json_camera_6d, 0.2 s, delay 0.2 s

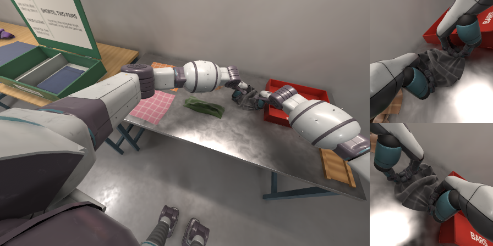R 460 -97 837, 1 53 85, 35 -80 49, 0, tips 23 54 146, 30 71 151, 6 78 151. L 338 -163 879, 1 54 84, -77 54 -33, 2, tips 23 -52 147, 29 -72 151, 6 -77 151. Base. Head 24 57. Camera 670, 0 -54 -84
{"right": {"position": [0.460, -0.097, 0.837], "rotation": [-0.938, -0.293, 0.187, 0.347, -0.799, 0.491], "gripper": 0.000, "thumb": [0.023, 0.054, 0.146], "index": [0.030, 0.071, 0.151], "middle": [0.006, 0.078, 0.151]}, "left": {"position": [0.338, -0.163, 0.879], "rotation": [0.639, 0.644, -0.421, -0.769, 0.544, -0.335], "gripper": 0.002, "thumb": [0.023, -0.052, 0.147], "index": [0.029, -0.072, 0.151], "middle": [0.006, -0.077, 0.151]}, "base": [0.000, 0.000, 0.000], "head": [0.421, 1.001]}

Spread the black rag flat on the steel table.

{"right": {"position": [0.460, -0.097, 0.837], "rotation": [-0.938, -0.293, 0.188, 0.348, -0.800, 0.489], "gripper": 0.014, "thumb": [0.022, 0.041, 0.151], "index": [0.030, 0.078, 0.153], "middle": [0.006, 0.079, 0.153]}, "left": {"position": [0.337, -0.162, 0.879], "rotation": [0.639, 0.644, -0.421, -0.769, 0.545, -0.334], "gripper": 0.009, "thumb": [0.022, -0.044, 0.151], "index": [0.030, -0.075, 0.153], "middle": [0.006, -0.078, 0.153]}, "base": [0.000, 0.000, 0.000], "head": [0.420, 1.001]}
